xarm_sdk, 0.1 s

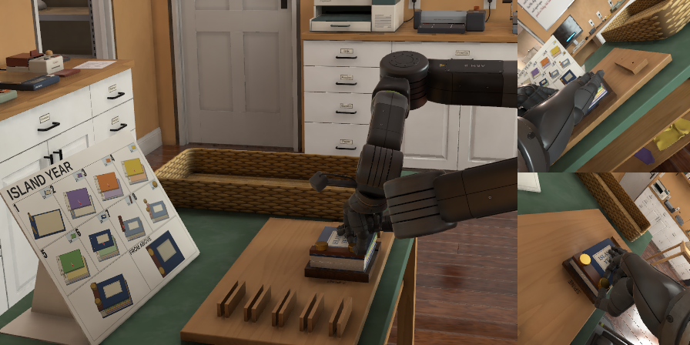R 437 -84 71, 1 0 -100, 24 -97 0, 10, tips 17 29 106, 19 64 108, 7 45 62, -10 42 56, -22 42 51. L 377 -179 21, 27 -10 -96, -90 33 -29, 30, tips 55 -104 75, 26 -143 97, 5 -153 101, -18 -145 97, -40 -123 85. Base. Camera 390 1337 667, 15 -94 -29, -99 -15 -3
right.set_servo_cartesian([437.3, -84.2, 71.3, 179.9, -0.7, 14.1])
right.set_gripper_position(93)
right.move_thumb(16.6, 29.0, 106.5)
right.move_index(18.7, 63.9, 108.4)
right.move_middle(6.6, 45.0, 62.5)
right.move_ring(-10.4, 42.3, 56.0)
right.move_little(-21.9, 41.7, 51.3)
left.set_servo_cartesian([377.0, -178.7, 21.5, -163.3, 0.1, -109.8])
left.set_gripper_position(262)
left.move_thumb(55.3, -103.7, 74.5)
left.move_index(26.4, -143.4, 96.5)
left.move_middle(4.5, -153.2, 101.1)
left.move_ring(-17.5, -145.2, 97.2)
left.move_little(-39.7, -123.1, 84.9)
base.move(0.0, 0.0, 0.0)

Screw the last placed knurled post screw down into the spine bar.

right.set_servo_cartesian([437.0, -84.0, 70.4, 180.2, 0.1, 16.9])
right.set_gripper_position(0)
right.move_thumb(17.1, 30.5, 105.5)
right.move_index(19.1, 61.4, 107.4)
right.move_middle(6.6, 45.0, 62.4)
right.move_ring(-10.5, 42.9, 56.0)
right.move_little(-21.5, 41.7, 51.2)
left.set_servo_cartesian([376.3, -178.5, 19.6, -164.1, 0.0, -109.9])
left.set_gripper_position(241)
left.move_thumb(55.5, -103.6, 74.6)
left.move_index(26.3, -143.3, 96.7)
left.move_middle(4.5, -149.8, 103.2)
left.move_ring(-17.5, -145.5, 97.2)
left.move_little(-39.9, -122.8, 85.3)
